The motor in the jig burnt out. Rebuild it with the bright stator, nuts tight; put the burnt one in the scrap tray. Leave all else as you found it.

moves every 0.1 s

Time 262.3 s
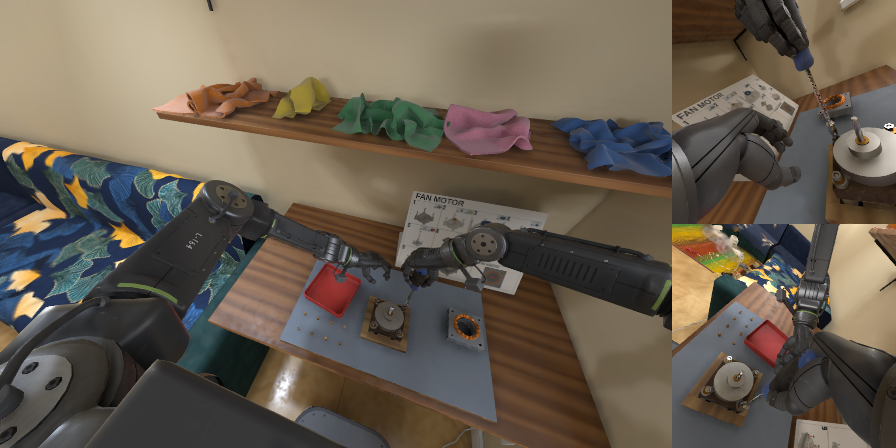C545 R548628324499600492416503553020t512519604i519552605m505553606r491536547l482535543e611558262 L531655341539591483409535476026t512480604i520441606m505442605r492466555l482467550e443572325

R496497500501555503500e509488490
R496498500501556503500e507513489 Le502501500
R497498501501562502500e503533493
R500497504503562501500
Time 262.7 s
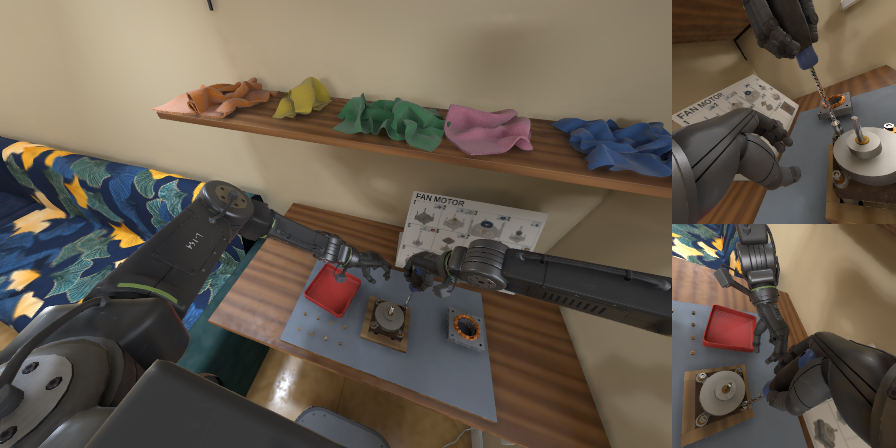C545 R547628324493600494464503593020t512519604i519552605m505553606r491536547l482535543e613558259 L531655341539591483409535476026t512480604i520441606m505442605r492466555l482467550e443572325

R501496505504556500500
R501496504503540500500
R500498502502523500500
hold
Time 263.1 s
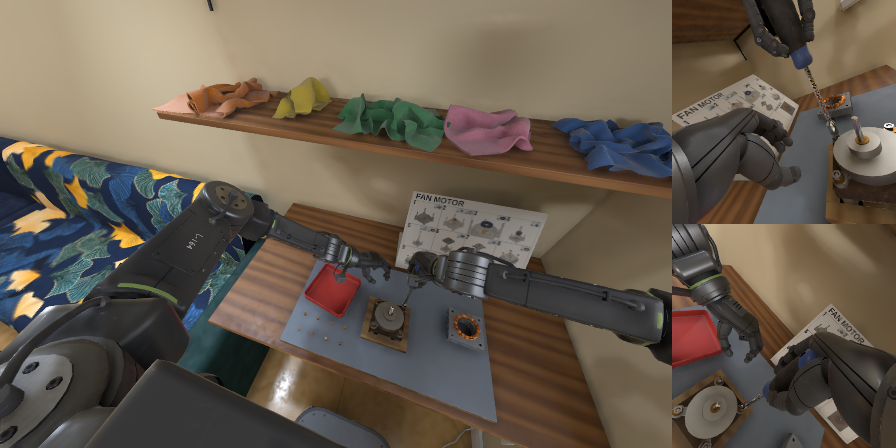C545 R547627325491600500505500600020t512519604i519552605m505553606r491536547l482535543e612565260 L531655341539591483409535476026t512480604i520441606m505442605r492466555l482467550e444572325

hold
R500499498
Rt499512497
hold
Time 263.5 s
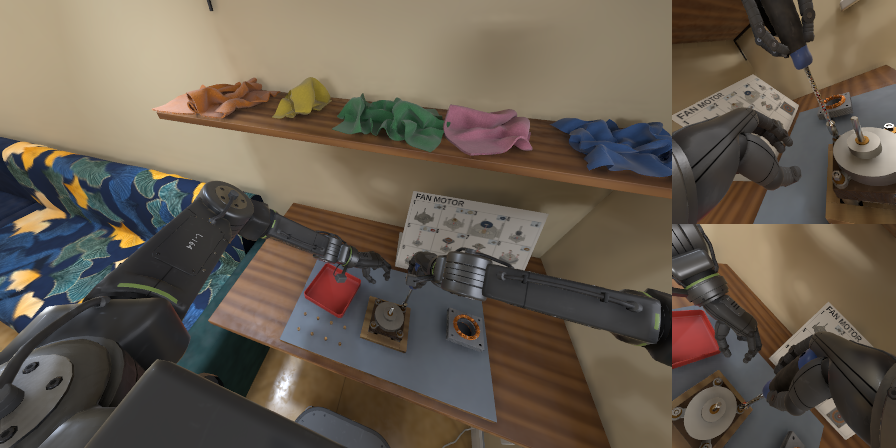C545 R547627325491600501508500600020t512519604i519552605m505553606r491536547l482535543e611566261 L531655341539591483409535476026t512480604i520441606m505442605r492466555l482467550e443572325

R499501498
R499502498499500501500e499497502
R499503498
R500503498500498500500
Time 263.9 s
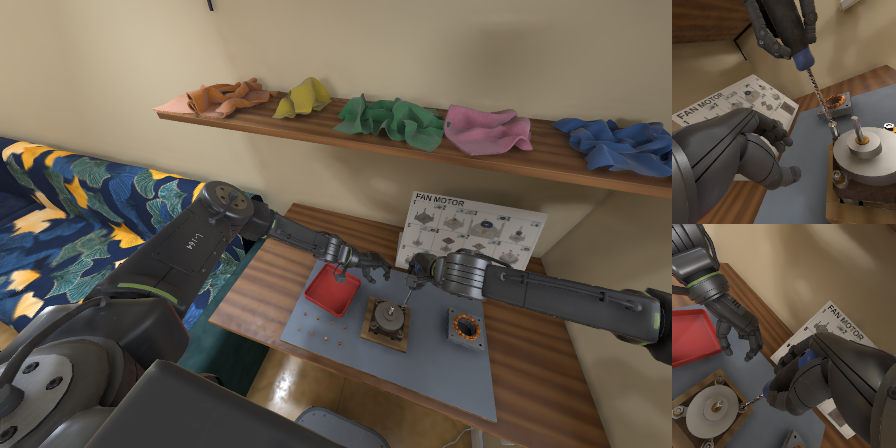C545 R547628325491600500508501600020t512519604i519552605m505553606r491536547l482535543e611565261 L531655341539591483409535476026t512480604i520441606m505442605r492466555l482467550e443572325

R499502499500491500500
R499501498500480500500
R499502496499459500500
R499502495499443500500e504466499
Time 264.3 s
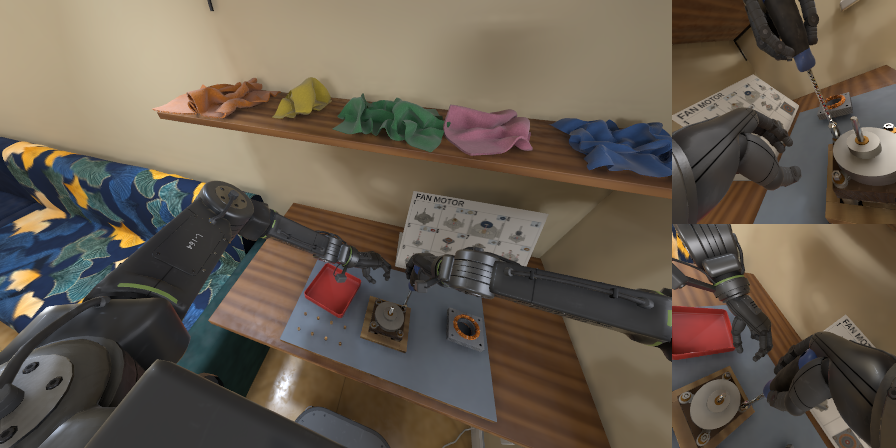C545 R547629324492600496480502598020t512520604i519552605m505553605r491536547l482535543e613564260 L531655341539591483409535476026t512480604i520441606m505442605r492466555l482467550e444572325

R500501495500438501500
R502500498501442501500
R502500500501446501500e496509505
R501501500500441501500
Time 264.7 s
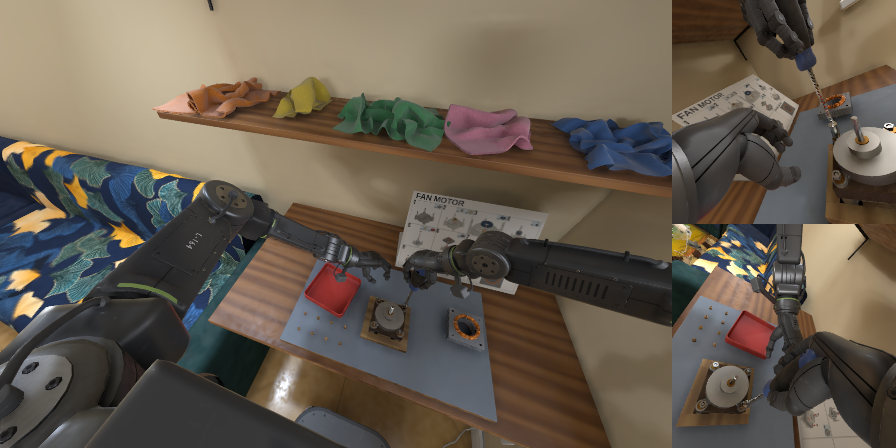C545 R547628324497600493424503565020t512520604i519552605m505553605r491536547l482535543e612554261 L531655341539591483409535476026t512480604i520441606m505442605r492466555l482467550e444572325

R500501497499432502500
R501501495499424503500e473531529
R500500495499422503500e463518539
R500500496499430503500e460502541
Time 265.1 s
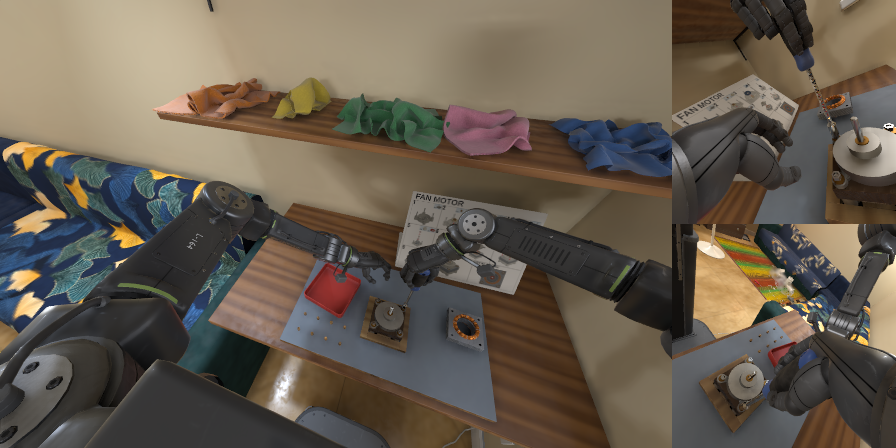C545 R548629323503600492401502490020t512519604i519551605m505553605r491536547l482535543e606565268 L531655341539591483409535476026t512480604i520441606m505442605r492466555l482467550e443573325

R499500497499443502500e462491537
R499500498499464501500
R499500498500481500500
hold
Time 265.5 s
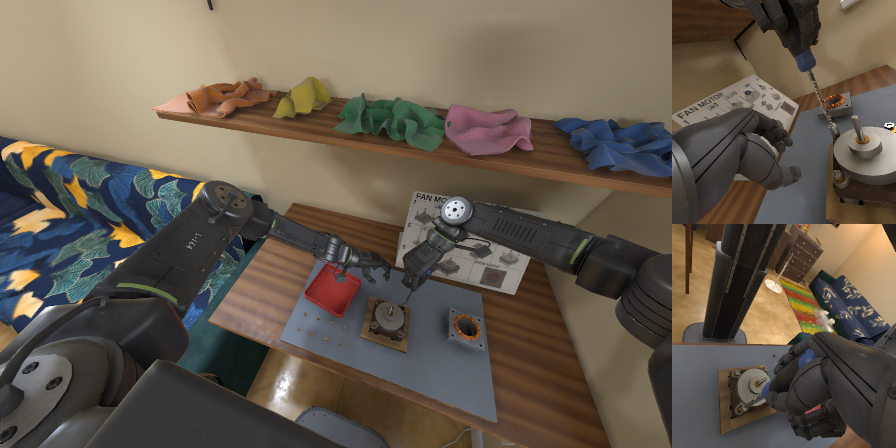C545 R549629322505600493412501452021t512519604i519551604m505552605r491536547l482535543e597562276 L531655341539591483409535476026t512480604i520441606m505442605r492466555l482467550e444572325

hold
hold
hold
R499499499499500501500
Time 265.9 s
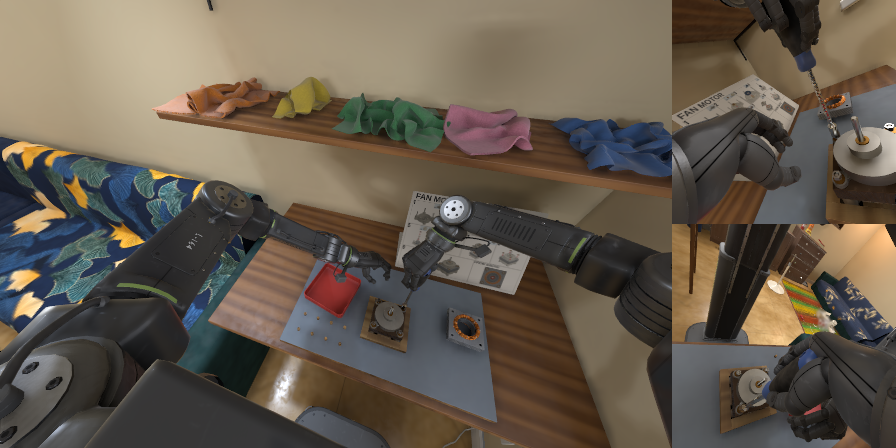C545 R548629322506600493413502451021t512519604i519551604m505552605r491536547l482535543e596562276 L531655341539591483409535476026t512480604i520441606m505442605r492466555l482467550e443572325

R499499499499501501500e498499501
R499499500500510501500e502496500
R498499501500521500500
R498499501500538500500e521491482
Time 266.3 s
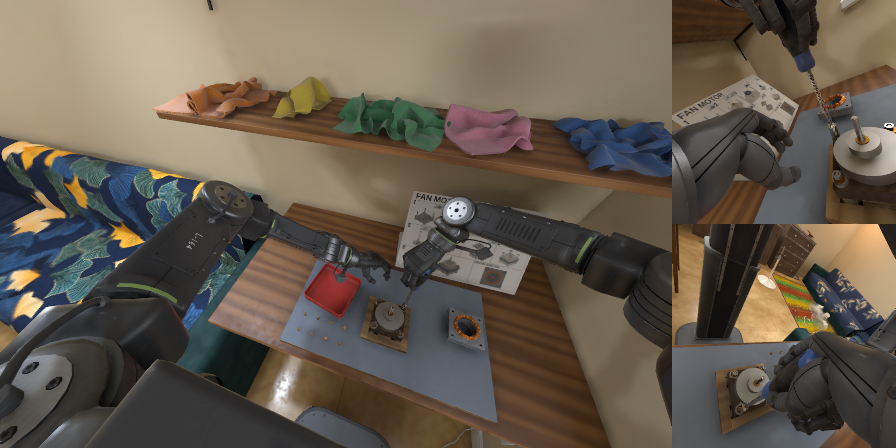C545 R548629323505600492407501463021t512519604i519551604m505552605r491536547l482535543e597561276 L531655341539591483409535476026t512480604i520441606m505442605r492466555l482467550e443572325

R498499501500551501500
R499499500501556501500
R499498500501552502500e525485475
hold
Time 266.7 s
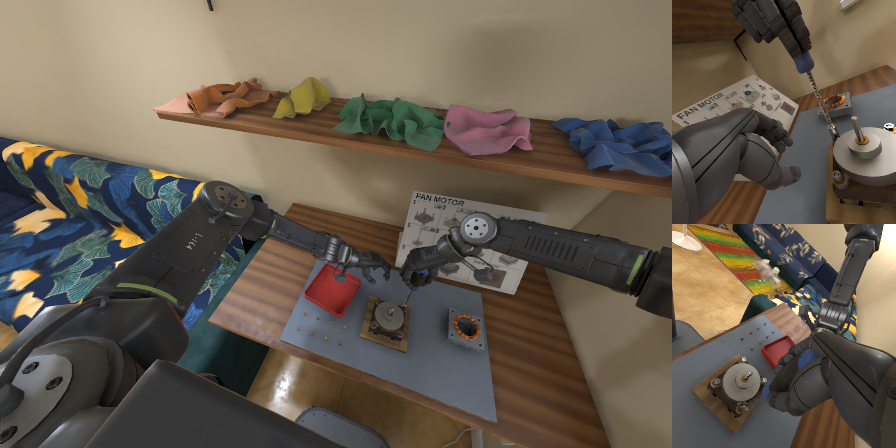C545 R547629323500600491402501520020t512519604i519551604m505553605r491536547l482535543e606557268 L531655341539591483409535476026t512480604i520441606m505442605r492466555l482467550e443572325

R499496499500514502500
R499496499500501501500
R499495499500500500500t501513498
R499496499500508500500
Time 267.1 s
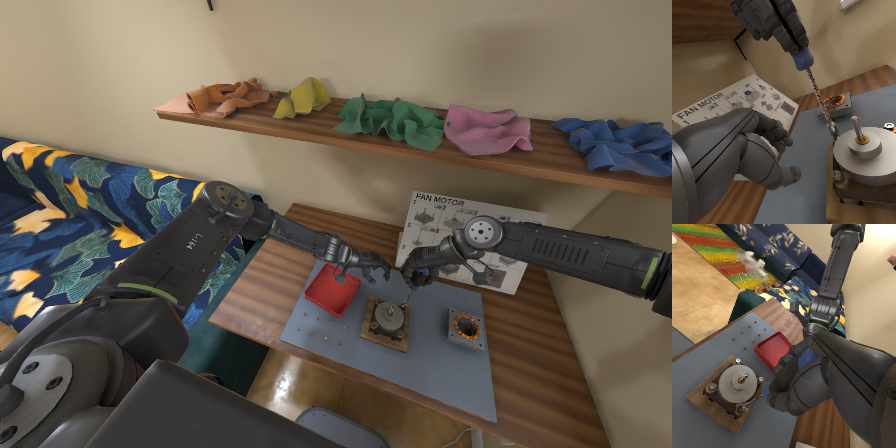C545 R547628323498600491403501526020t512519604i519551604m505553605r491536547l482535543e608555266 L531655341539591483409535476026t512480604i520441606m505442605r492466555l482467550e443572325

R499496499500520500500
R499498500501535500500e502471495
R498498500501545500500
R499498500501541500500e478440512
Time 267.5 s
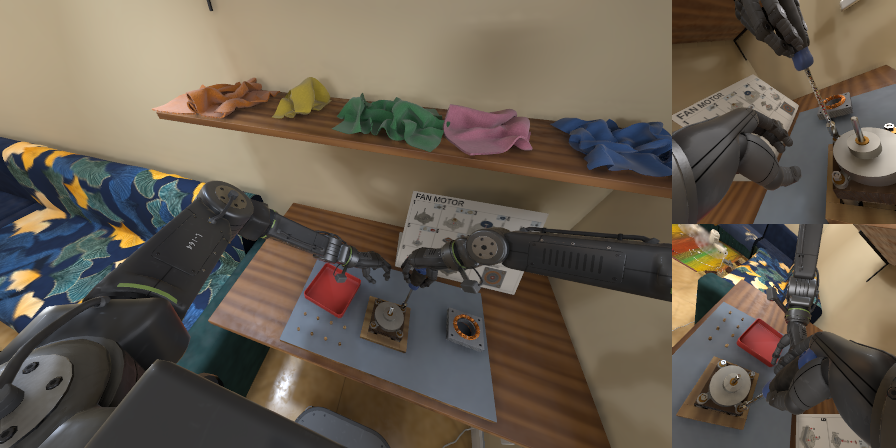C545 R547628324496600493420501560020t512519604i519551605m505553605r491536547l482535543e608547265 L531655341539591483409535476026t512480604i520441606m505442605r492466555l482467550e443572325

R500497500500530501500
R501497500500520501500e473460514
R501498499499515500500e481476509
R500499498500514500500e491489504
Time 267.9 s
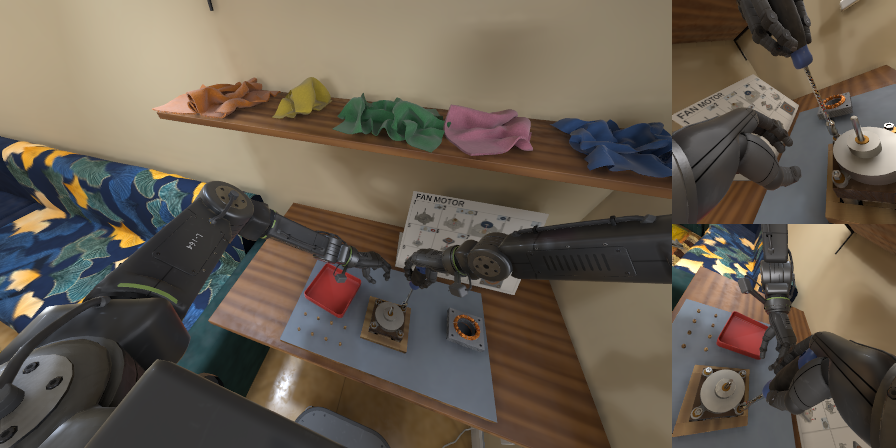C545 R548627324493600494437501578020t512519604i519551605m505553605r491536547l482535543e600531269 L531655341539591483409535476026t512480604i520441606m505442605r492466555l482467550e444572325

R498500497500514500500e508510496
R498499498500515500500e521526489
R499499499501515500500
R500499500500521500500
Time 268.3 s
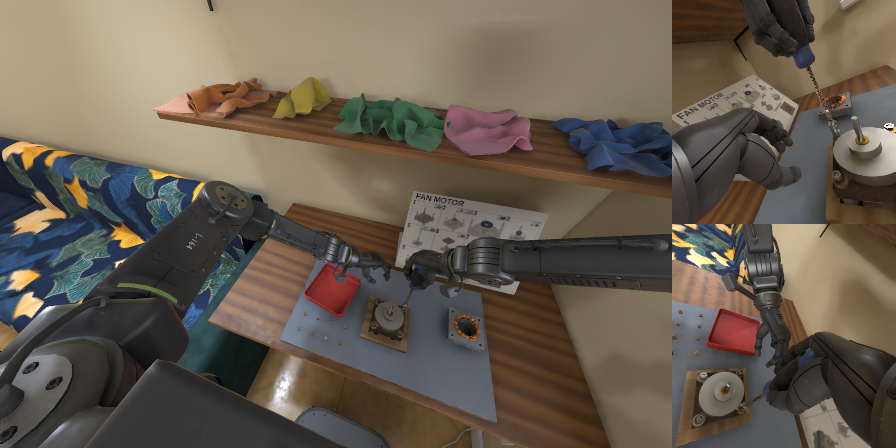C545 R547627324492600494450501587020t512519604i519551605m505553605r491536547l482535543e605537266 L531655341539591483409535476026t512480604i520441606m505442605r492466555l482467550e443572325

R501500500500534499500
R501499501501544500500e512540494
R502498502502546500500
R501497502502538500500
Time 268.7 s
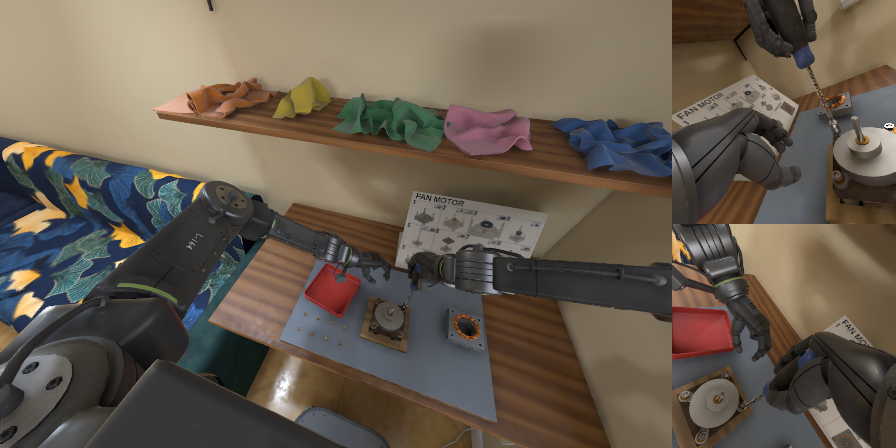C545 R548627325491600498493501600020t512519604i519552605m505553605r491536547l482535543e610549263 L531655341539591483409535476026t512480604i520441606m505442605r492466555l482467550e443572325

R500498501501523500500
R500499499501511500500
R500499499
hold
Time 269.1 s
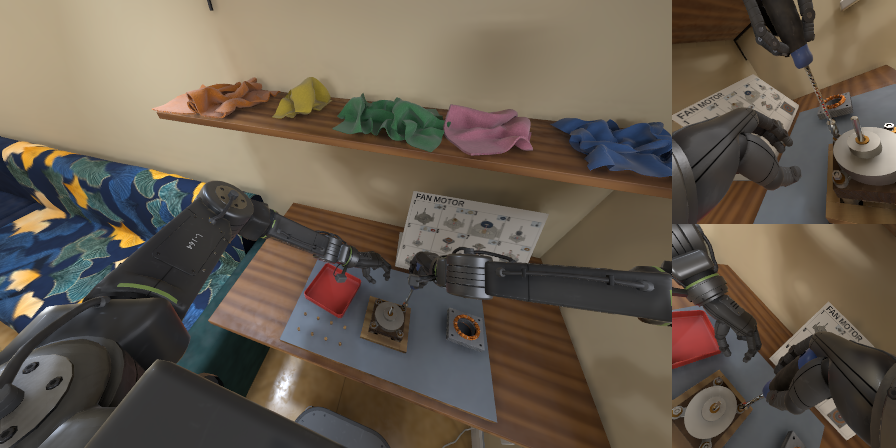C545 R548627325491600501508500600020t512519604i519551605m505553605r491536547l482535543e609552264 L531655341539591483409535476026t512480604i520441606m505442605r492466555l482467550e443572325

hold
hold
Re502511498
Re504522494
Re507534489
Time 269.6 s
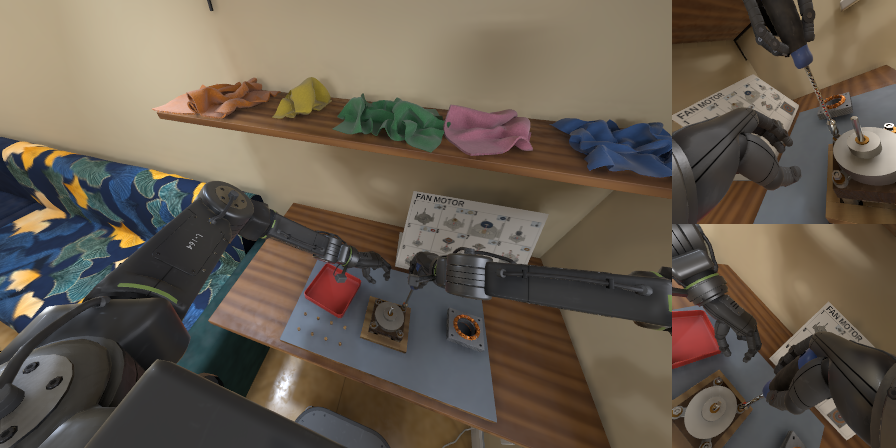C545 R548627325491600500507500600020t512519604i519551605m505553605r491536547l482535543e610555264 L531655341539591483409535476026t512480604i520441606m505442605r492466555l482467550e444572325

Re506538488
R500500498500500500500e504532490
Re502519494
hold
